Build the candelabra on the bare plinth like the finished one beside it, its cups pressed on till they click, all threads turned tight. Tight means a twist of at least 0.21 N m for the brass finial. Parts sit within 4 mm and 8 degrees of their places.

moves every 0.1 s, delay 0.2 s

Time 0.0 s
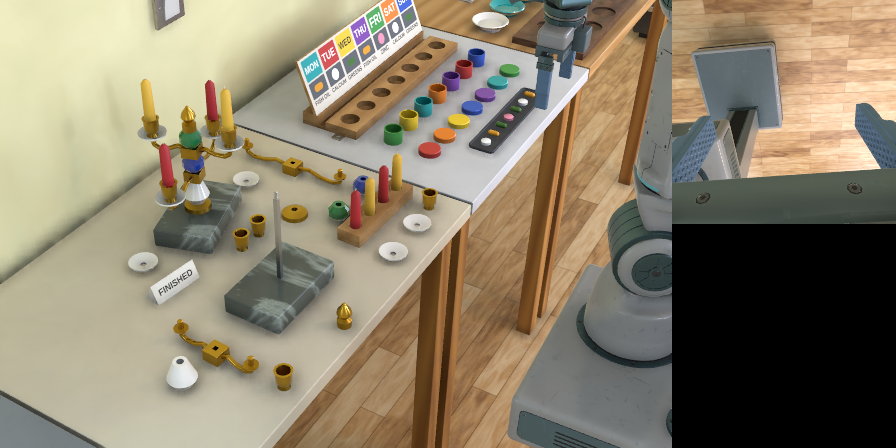C537 R590708615499600501549500587110e613625533

hold
B503500505
B511500517
B521501535
B531502553
R497500500 B539502565
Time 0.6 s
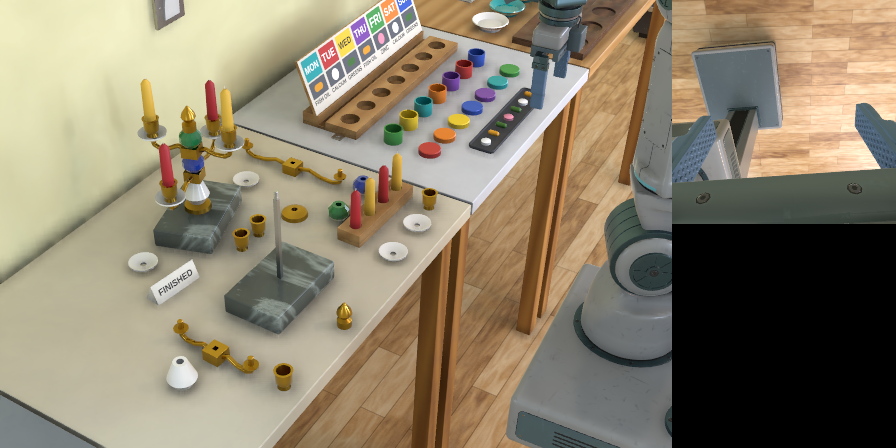C537 R583708615499600501545500589110e609625534

R498500499 B544503570
B545503572
B544503571
B539502562
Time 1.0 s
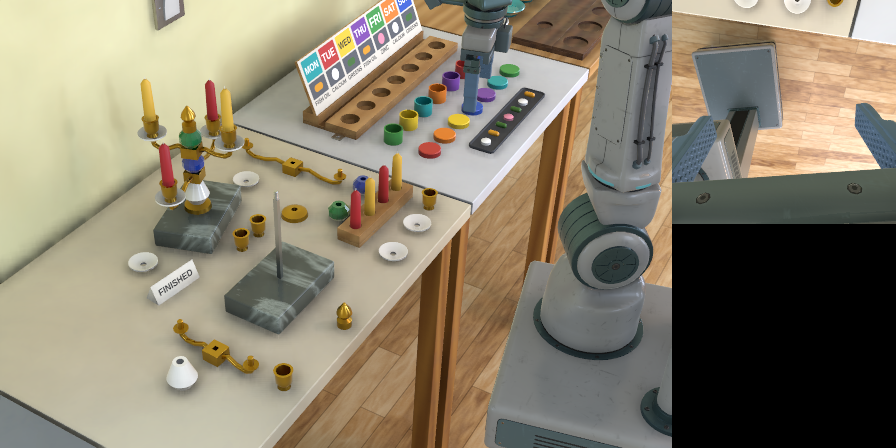C537 R548708612499600500527500596110e590625538

B532502550
B522501535
B511501517
R502500501
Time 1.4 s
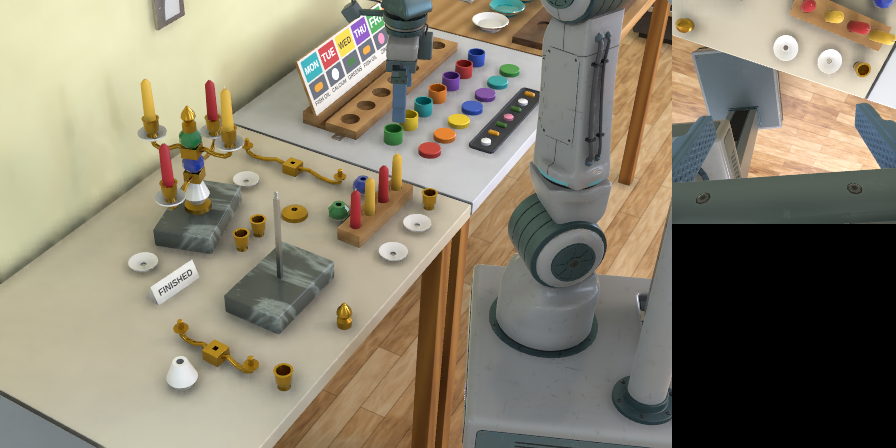C537 R522708605500600500512500599110e575625538

hold
hold
hold
R500500500
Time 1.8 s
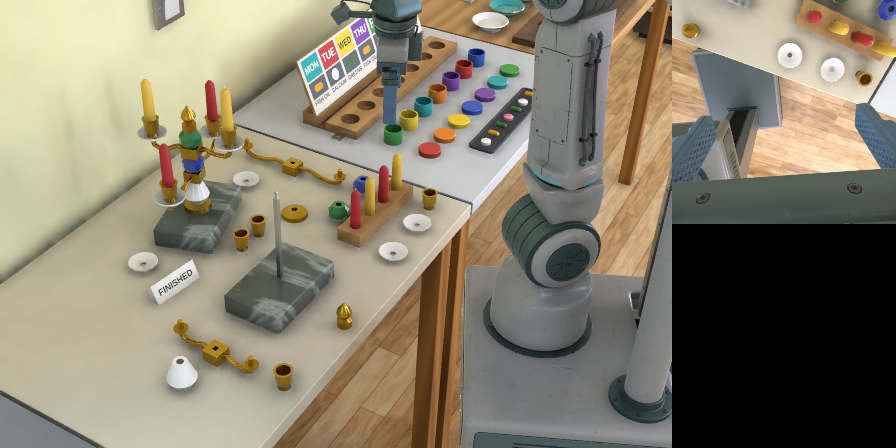C537 R521708605499600500512500599110e574625538

hold
hold
hold
R497507503500501499500 B500500500
R493514506500503498464
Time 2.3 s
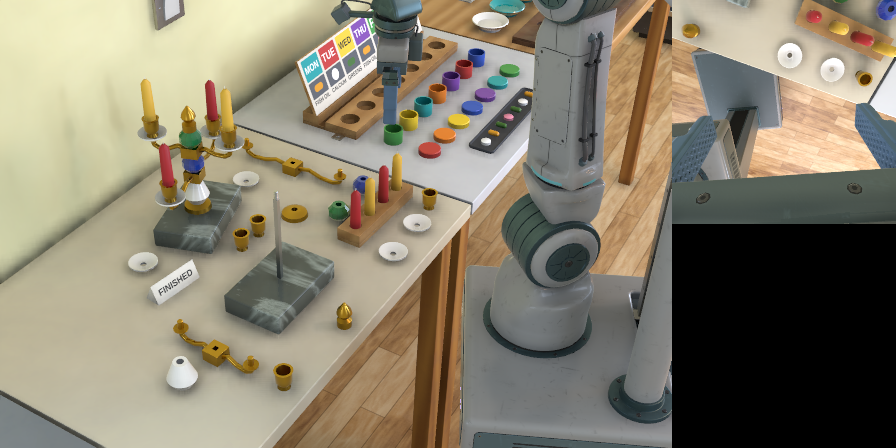C537 R521708605499600500512500599110e574625538

R488522509499509496500
R486527512499514494500
R485530514498517492500
R485530513498518491500
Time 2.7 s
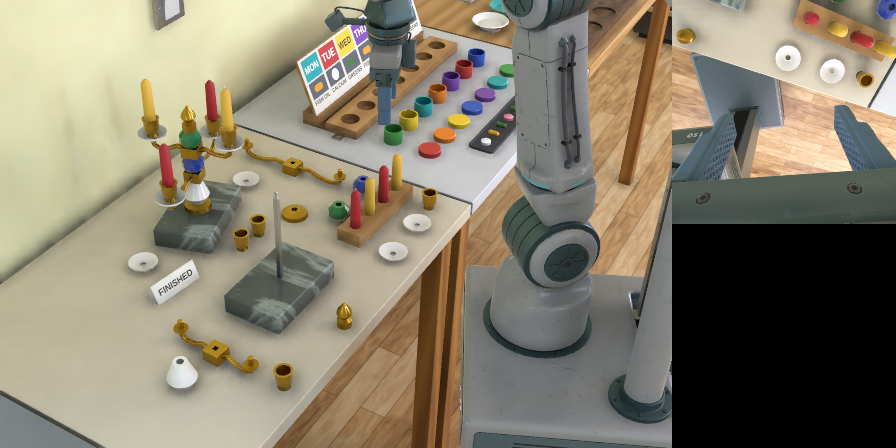C537 R517716608505600499523500597074e552628535

R485530513497518492500
R485529512496518492500
R485529513496518492500
R484529513496518492500
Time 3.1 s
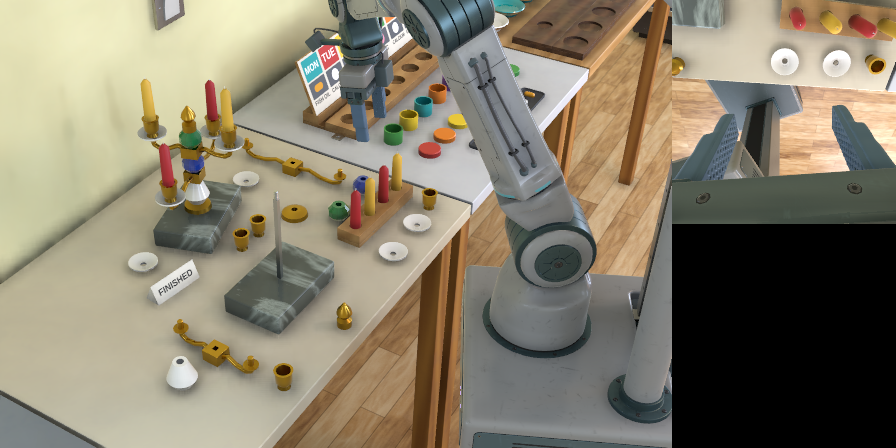C537 R512727613514599493544500590074e527639540

R484529512495518493500
R484529513495518494500
R484528513494518494500e471538529
R483528512494517494500e475539530
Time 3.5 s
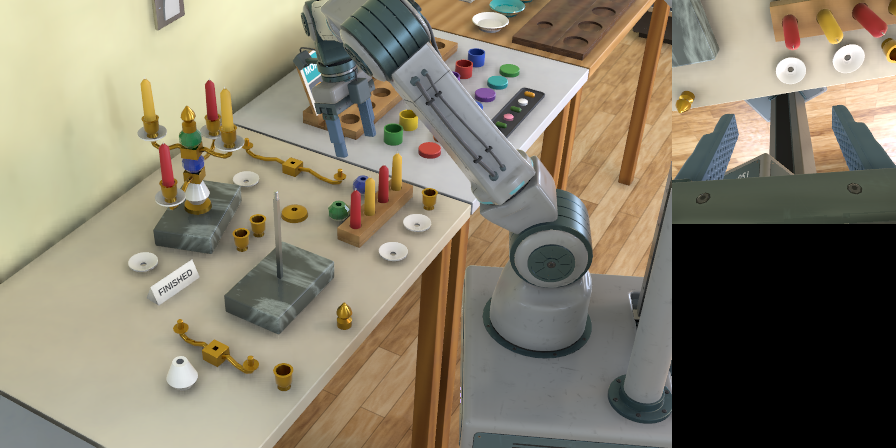C537 R506740618522596481565500576074e511654551

R482528512493518495500e481539532
R481528513493518495500
R482527513493518496500
R481527513493518496500
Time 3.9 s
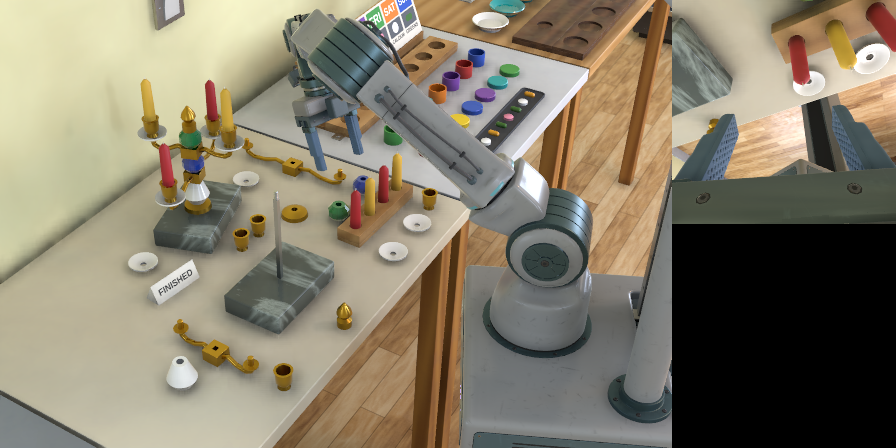C537 R498753624523591465584500554074e502670564

R480526513492518497500
R479527514492518497500
R479527514492518498500
R479526514491518498500
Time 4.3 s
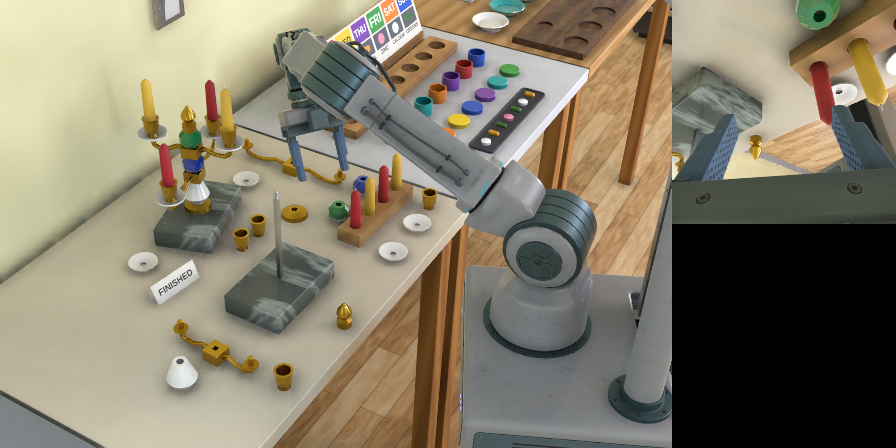C537 R489764629517585450595499531074e502686579

R478526514491517499500
R478525515492516500500e520540537
R481521513495512500500e520532528
R486515511498507501500
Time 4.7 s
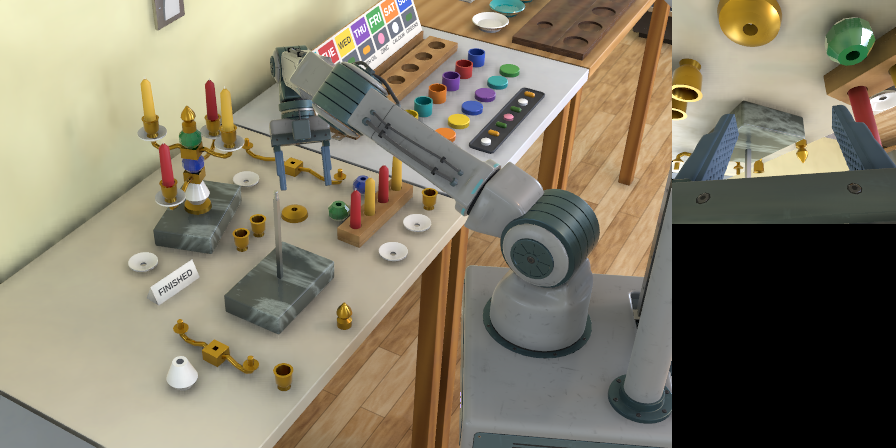C537 R482773634507578438599499510074e508703594

R492508506
R497503502500501501500
hold
hold
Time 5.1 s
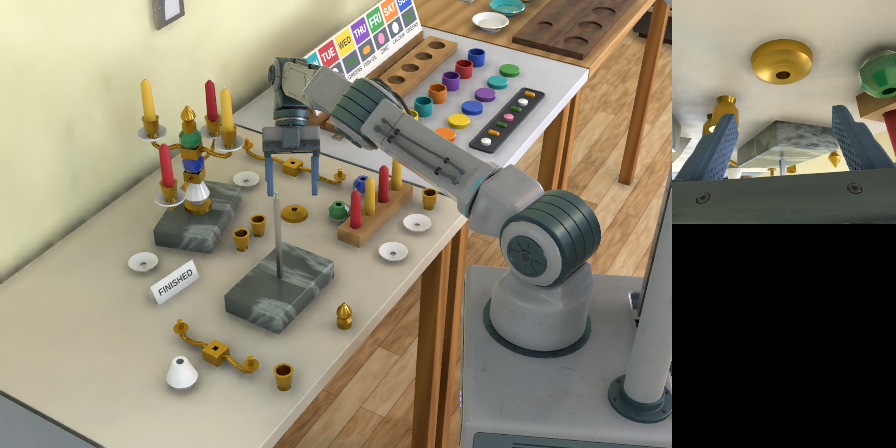C537 R477779638501576435600500501074e512710599

R501504500
R502511499
R503521498
R503526498
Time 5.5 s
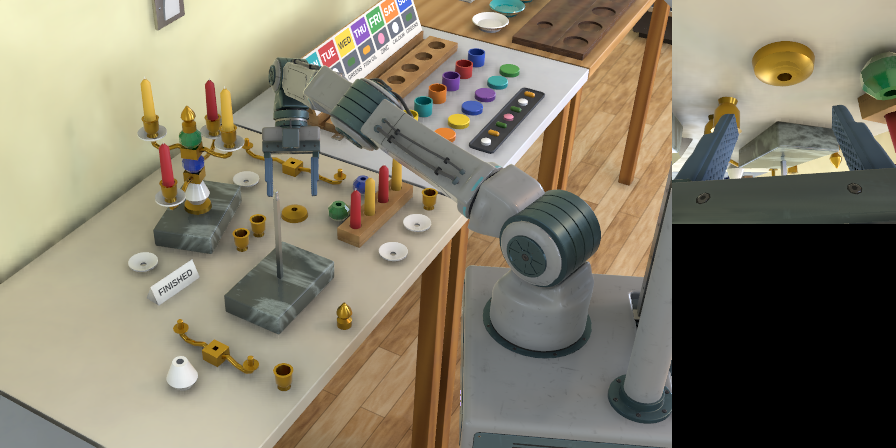C537 R477780638500576435600500501074e512711599

R502524499
R501517500
R500509500
hold
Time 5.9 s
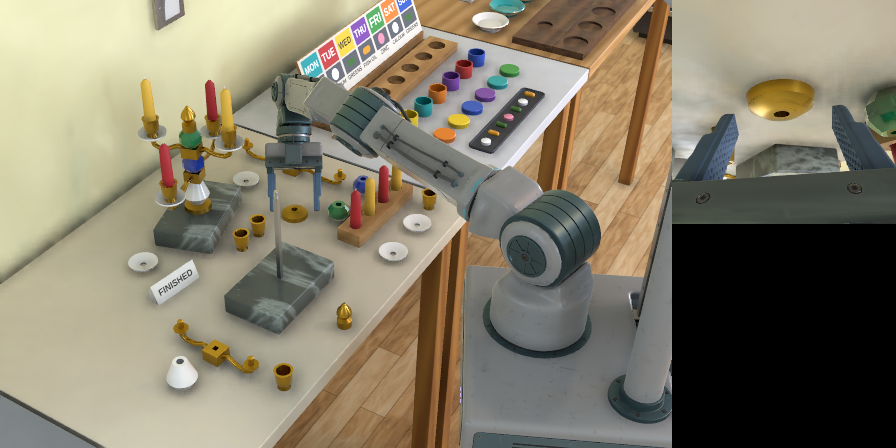C537 R478789637501576435600500501074e512716600

R500503500500500499469
hold
hold
hold
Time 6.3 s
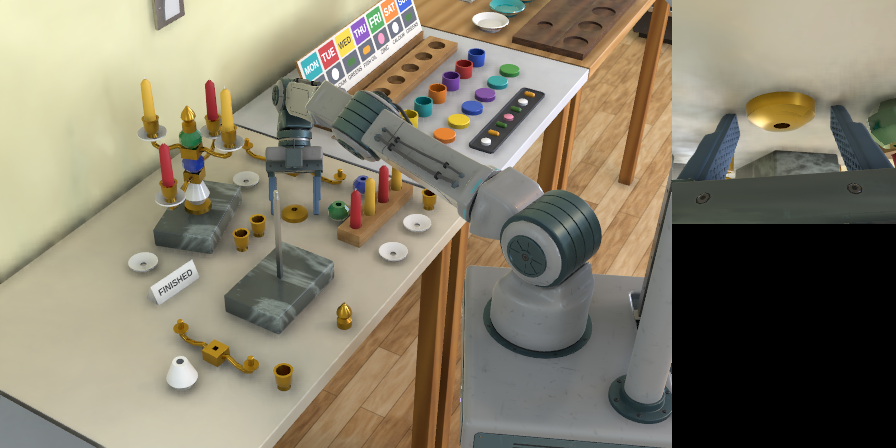C537 R478790637500575434600501501049e512716601

hold
R501503499500500499492
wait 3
R502503500500500499511
hold
hold
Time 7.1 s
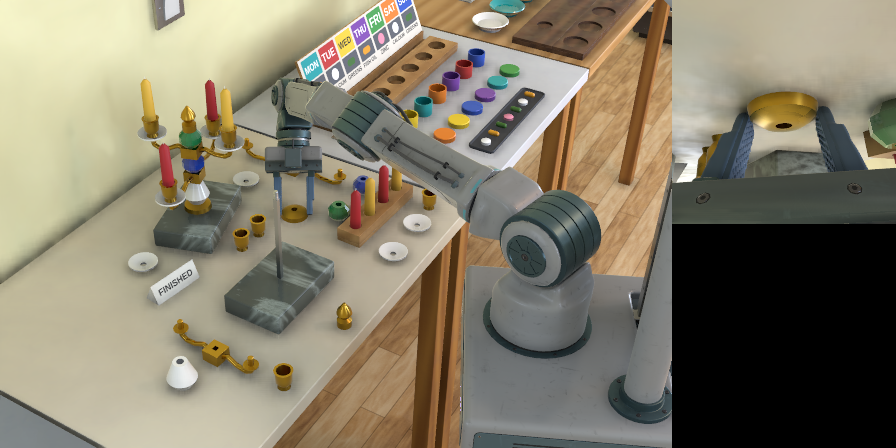C537 R478790637500575434600501501051e513716601

hold
R499503500501501499483
hold
hold
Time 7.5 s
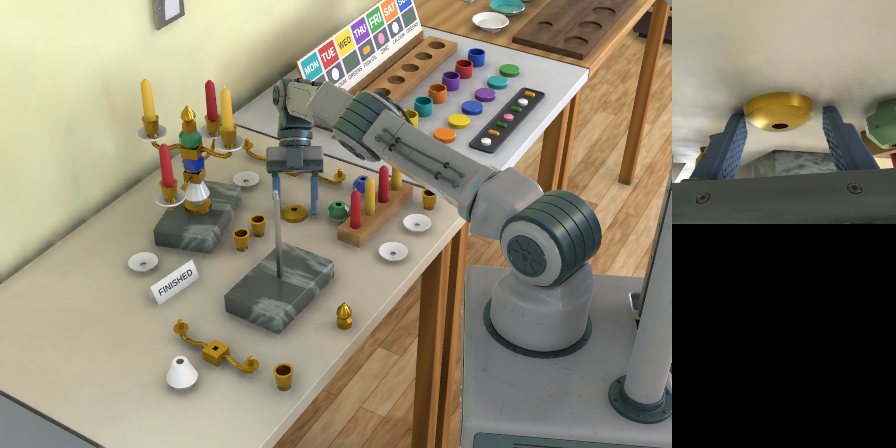C537 R478790637500575434600501501060e513716601

hold
hold
R500503500500500499492
hold
hold
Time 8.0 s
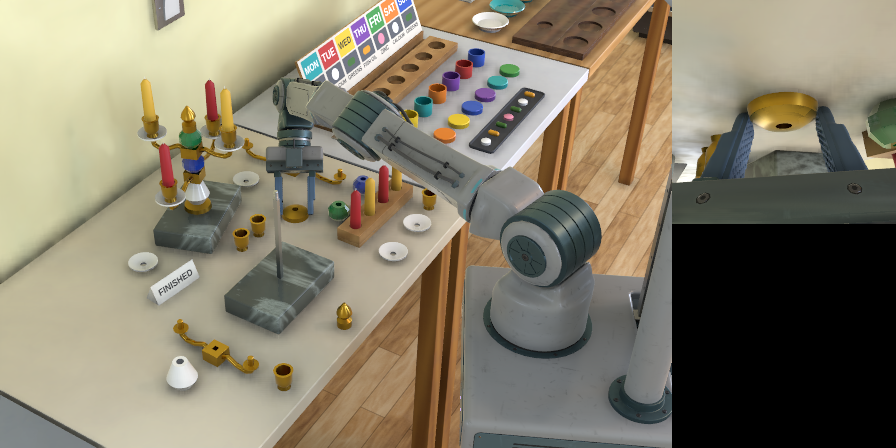C537 R478790637500575434600501501049e512716601

R500495499
R500484498
R499466491
R500452484e486455478
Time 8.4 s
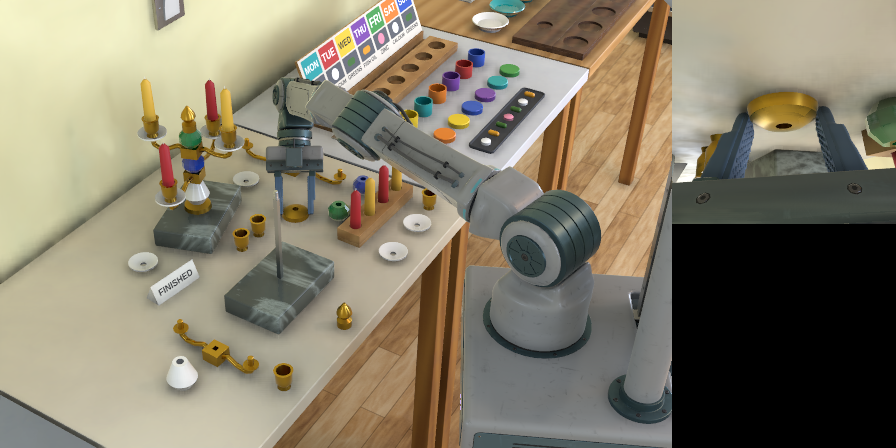C537 R478786637501575434600500501049e512714600

R500446476e486446472
R500448472e493444472
R499450468e498444471
R499451465e499448468
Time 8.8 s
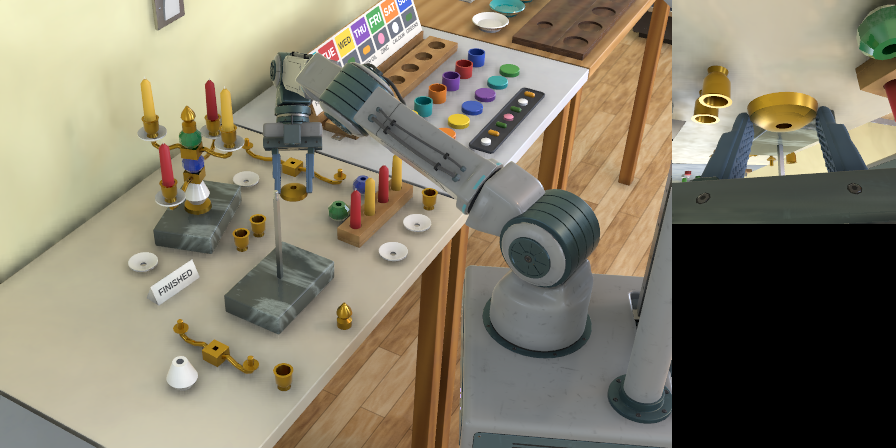C537 R478768629500576435600500500049e507693590

R498453462e500452465
R498455461e502456464
R498457459e505459463
R497458458e508461463
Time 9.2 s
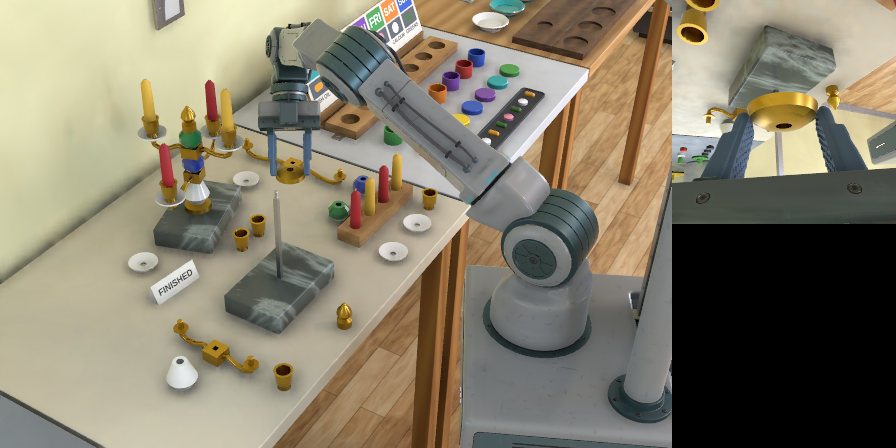C537 R477749614500576435600500501049e507673576

R496461454e510463462
R495465453e512466462
R494474450499499501500e512470463
R493483451
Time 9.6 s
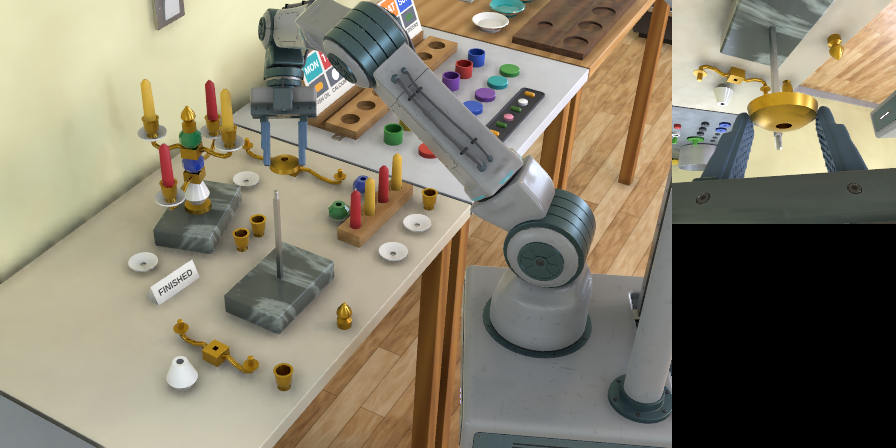C537 R476733596501576435600500501049e511657560

R493494460
R495502474
R498504488
hold
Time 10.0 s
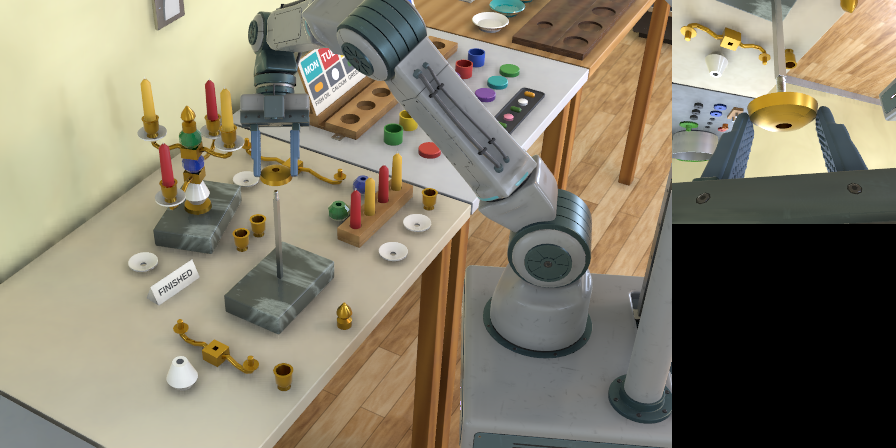C537 R473729579500575434600501501049e515649549

R500499500
hold
hold
hold
R501504500
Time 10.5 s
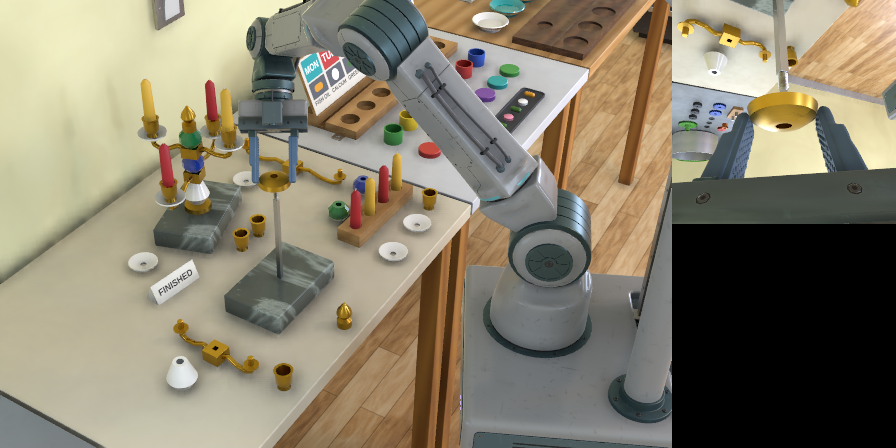C537 R473729578500575434600501501049e515649548

R502509500500501499500
R501511500
R500512500
R500515500
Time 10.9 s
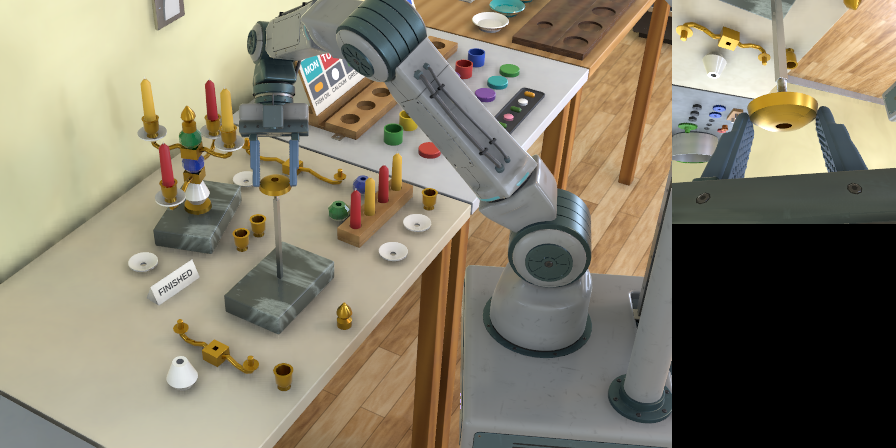C537 R473733578501575434600500501049e514650549

R501520500
R500527500
R500535500
R500545500e481522506
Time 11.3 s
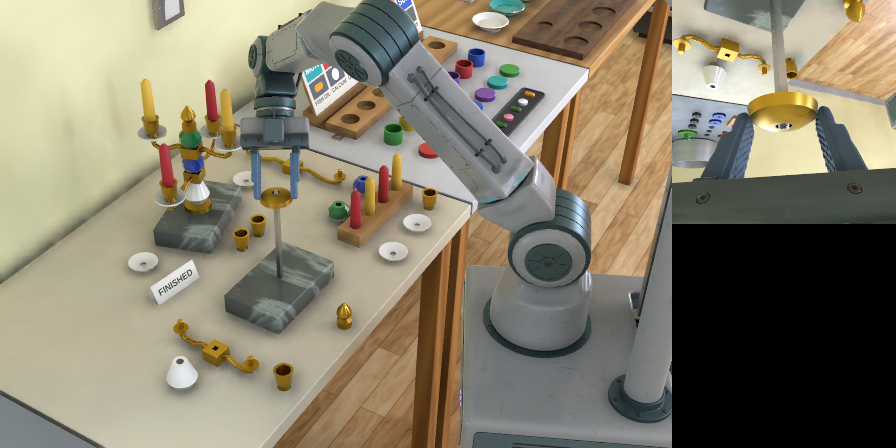C537 R473742578501575434600500500049e511653550

R500550500e479526508
R500552500e480528509
R500551501500500501500e482529511
R500548500
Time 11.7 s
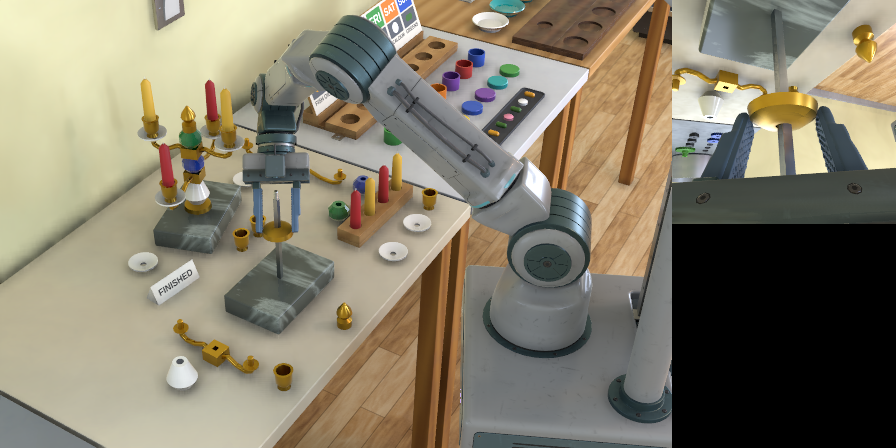C537 R473760578501575434600499501049e503663553

R500543500
R500530500
R500518501
R500507500
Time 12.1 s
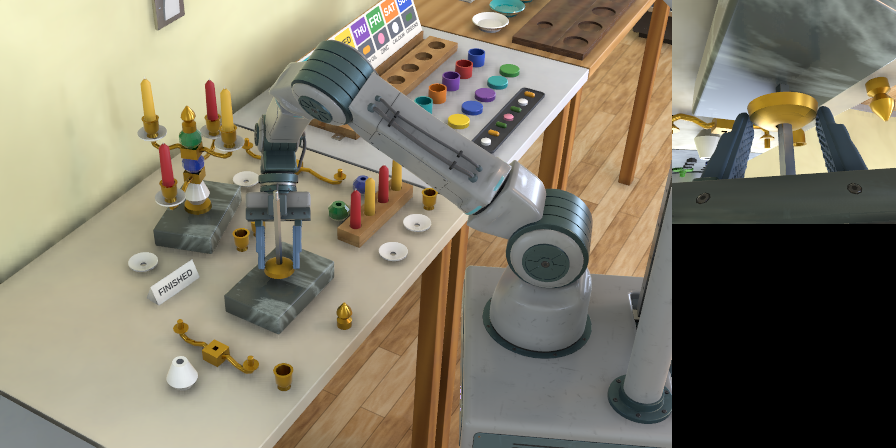C537 R474778578500575433600500501049e498673557

hold
hold
R500500500500500500519
hold
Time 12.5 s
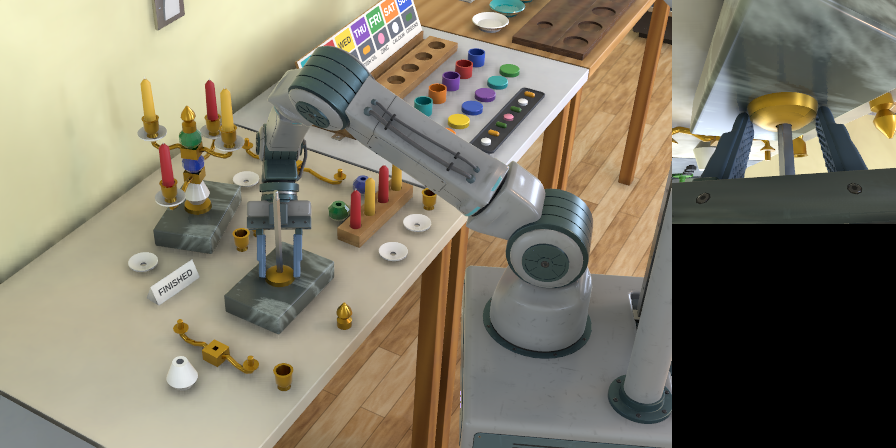C537 R474780578500575434600500500049e497674558

hold
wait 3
R500496506
R500492513
R500487520
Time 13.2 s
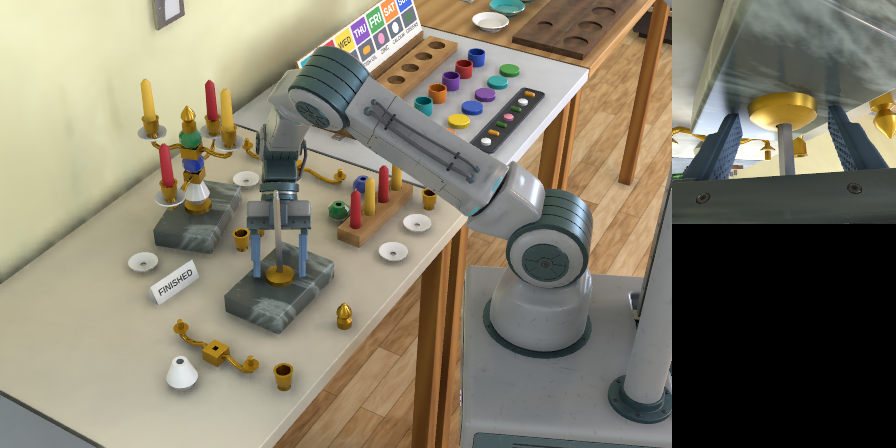C537 R474780578500575434600500501068e498674558

R501482520500500499503
R501469512500502500500
R501457500500504500500e513473489
R501448490500506500500e517465480
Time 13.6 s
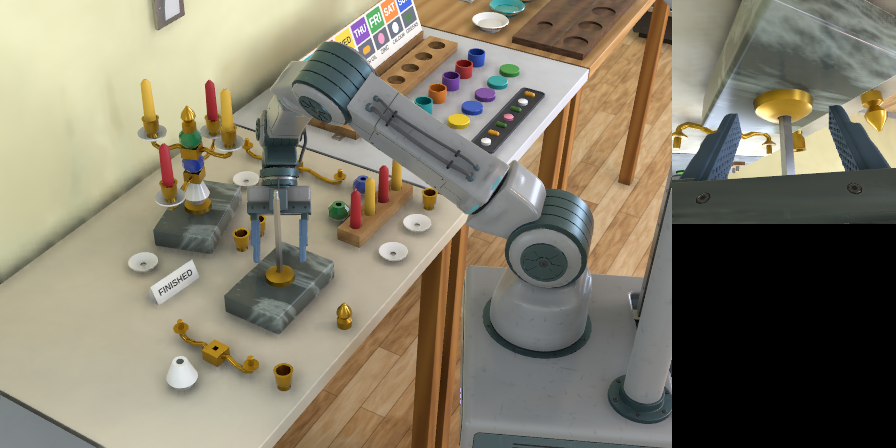C537 R474771586500575434600500500071e500672561

R500446483500507500500e521462476
R499447478500507500500
R499450473500507500500
R496455466500508500500
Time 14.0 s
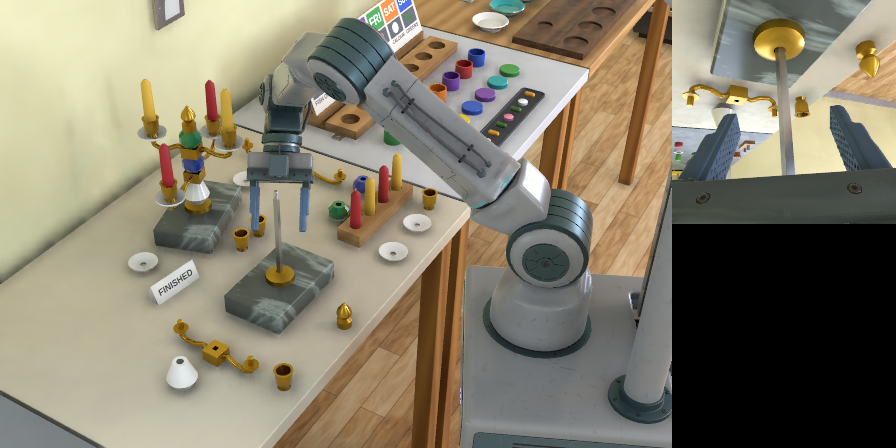C537 R474750580493575434600500490071e509657552

R492462460500508500500
R488475454500507499500
R484490450500507499500e517484470
R480508451500507500500e506493473
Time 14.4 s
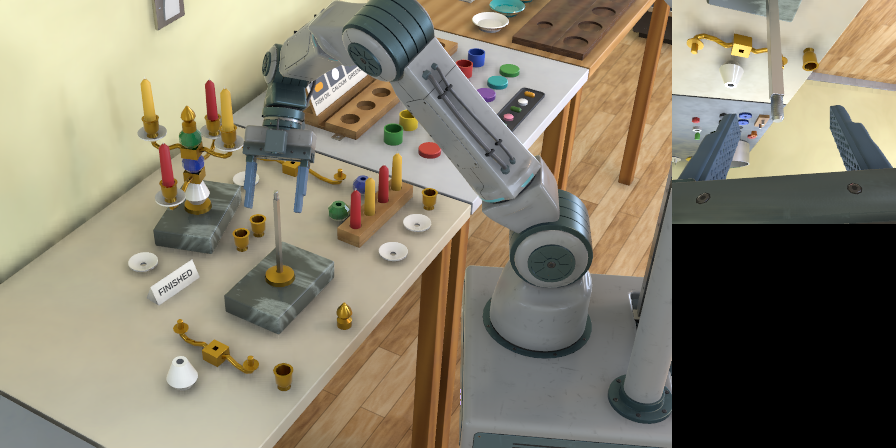C537 R471735567487575436598500480071e521643540

R477522454500507500500
R476532460500507500500
R476538465500506500500
R476541468
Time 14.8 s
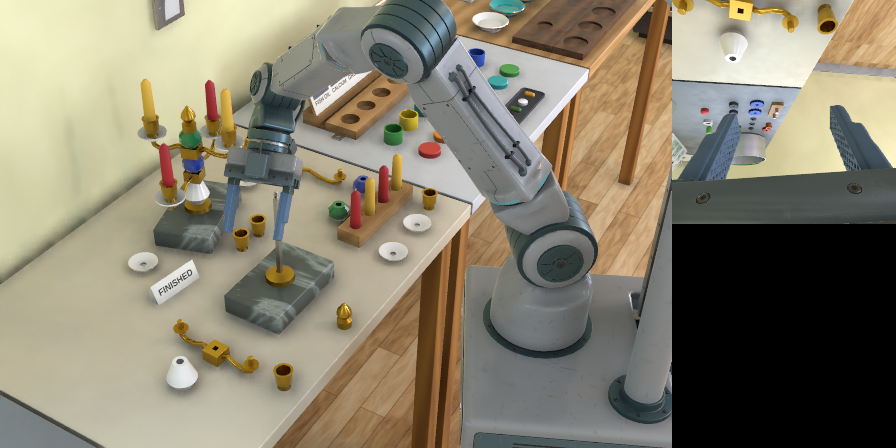C537 R463739547481576437596499471071e520643530

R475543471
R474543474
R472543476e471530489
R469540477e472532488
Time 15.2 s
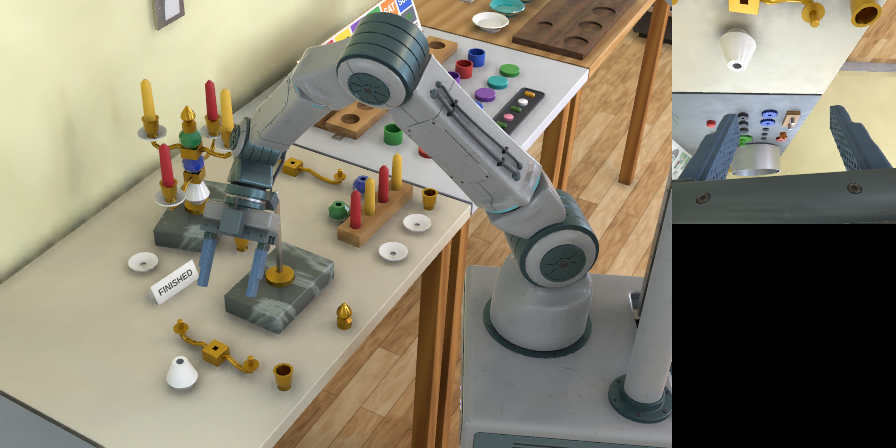C537 R453757534479576438594499467071e510652526

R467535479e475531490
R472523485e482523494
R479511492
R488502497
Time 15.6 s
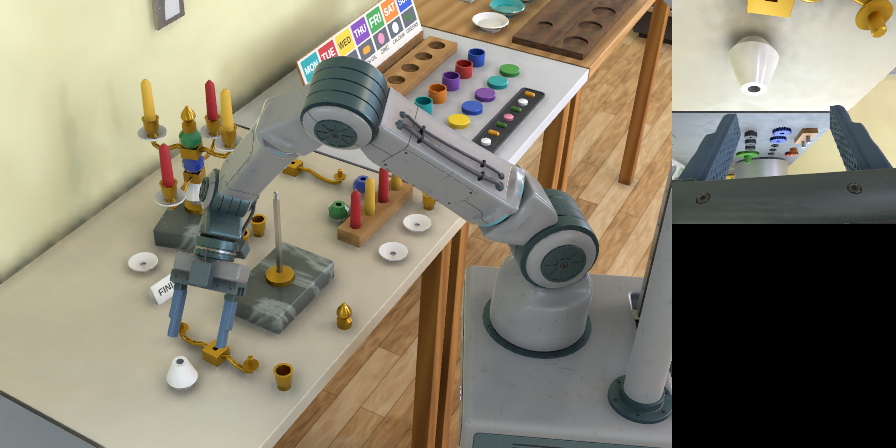C537 R441772525479576438594499467071e499664522

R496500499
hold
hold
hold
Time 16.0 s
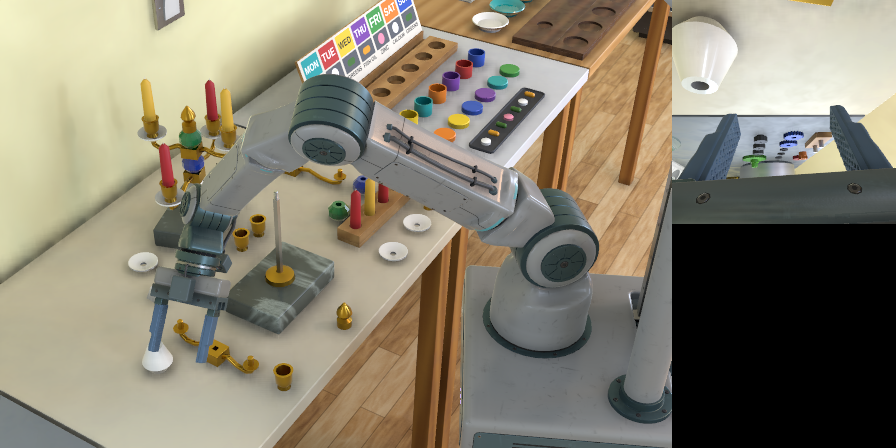C537 R437774523479576438594499467071e498666522

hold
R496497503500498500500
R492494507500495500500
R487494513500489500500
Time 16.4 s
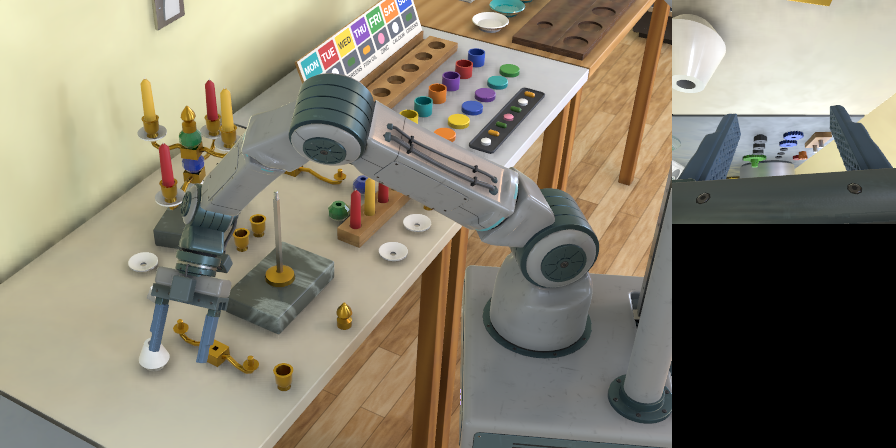C537 R437774523479576438594499467071e498666522

R483496517500485500500
R480500519500483500500
R480504518500483500500
R484506514500486500500
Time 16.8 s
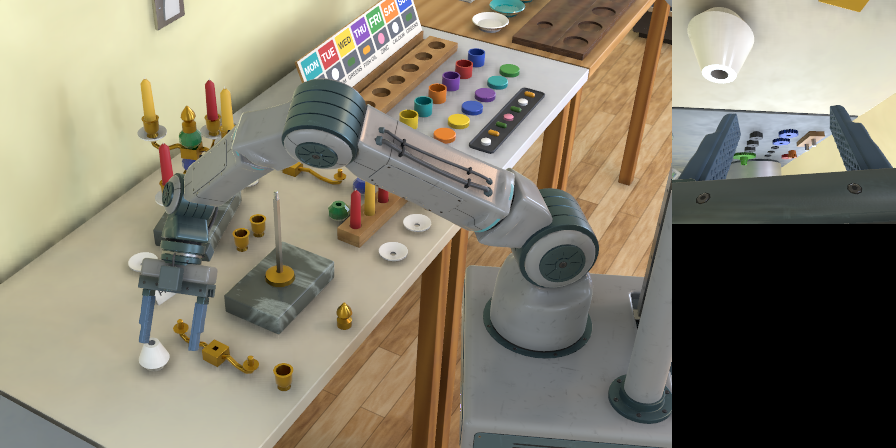C537 R431771529489576435599500483071e493674528

R489506510500491501500
R495503505
hold
R500500500500500500500
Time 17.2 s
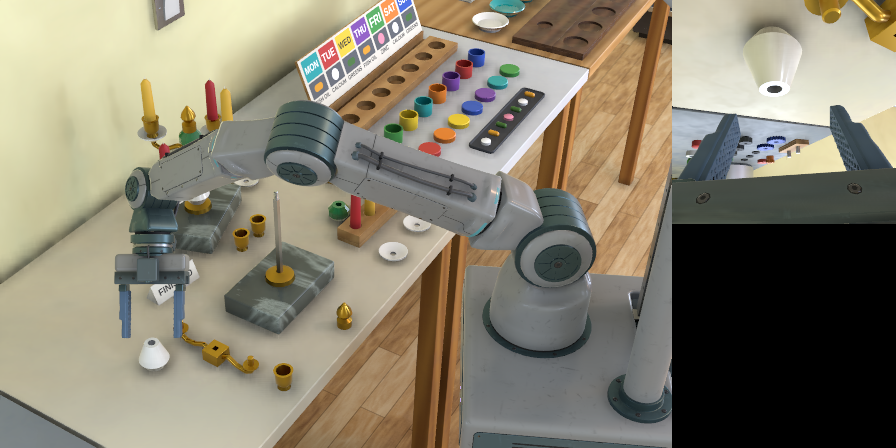C537 R425774534500576435600500500071e488683533

hold
hold
R500507500
R500515500
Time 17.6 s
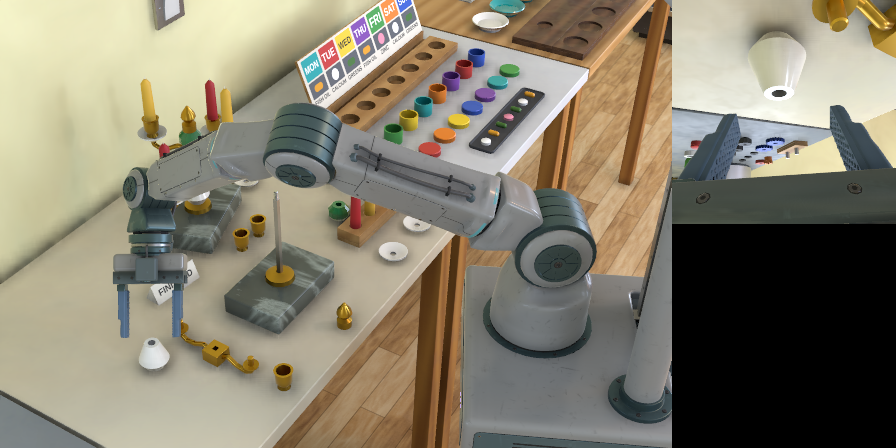C537 R425774534500576435600500501071e488683533

R500528500
R499534500e492523500
R500530500
R500519500
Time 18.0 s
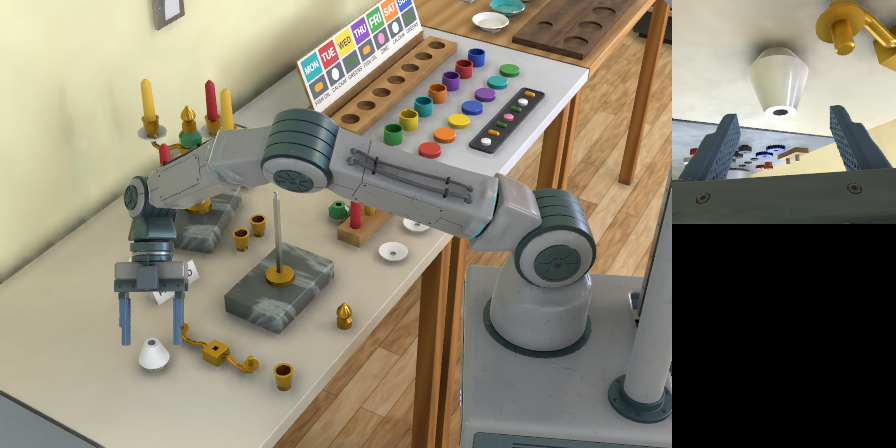C537 R425783534500576434600500501071e486689534

R500509500
R500506500
R500503500
R500501500
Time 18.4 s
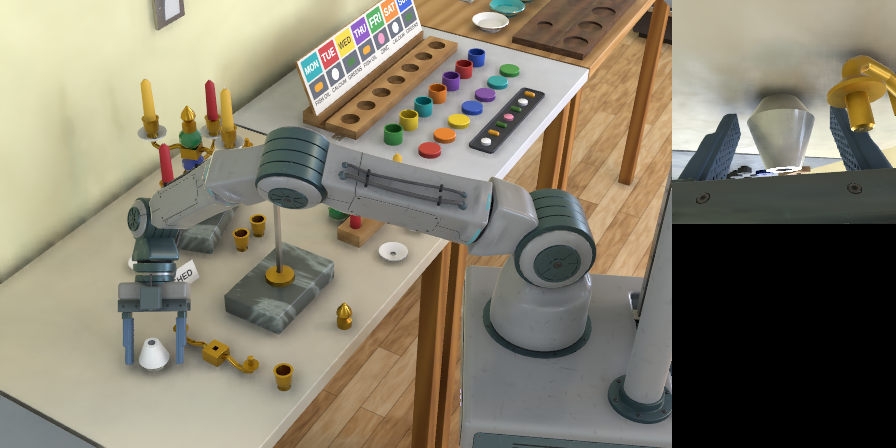C537 R424789534500576435600500501071e485693534

hold
R500500500500500500473
hold
hold
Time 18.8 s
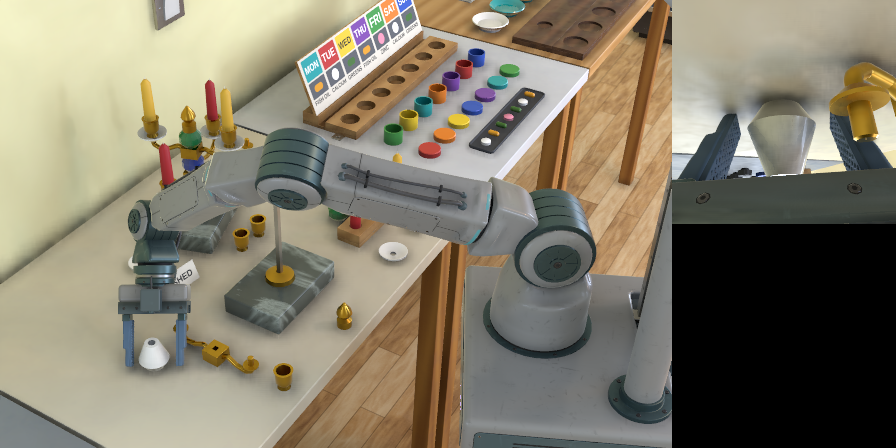C537 R425790534500576434600500501071e485693534

hold
hold
R500500500500500500495
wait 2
R501493500
R502483502500501500500
R507468506500504500500
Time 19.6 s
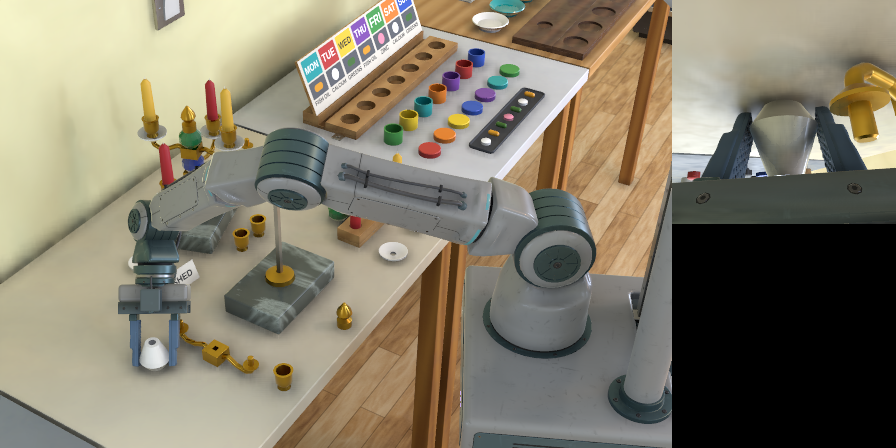C537 R425789534500576434600500500048e485693534

R514459511500508500500
R520453516500512500500e521453495
R523453518500514500500
R525454520500514500500
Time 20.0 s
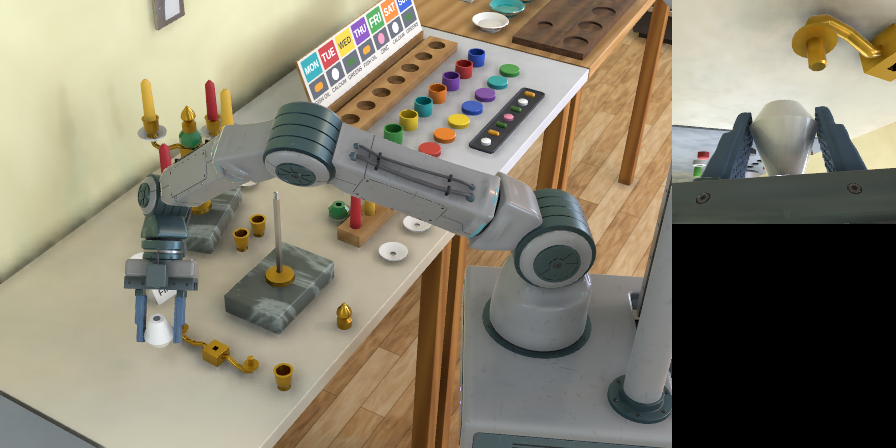C537 R429774538493576435599501490048e491678533

R526456522500514500500
R528458524500514500500
R530460524500514500500
R532462525500514499500e532465500
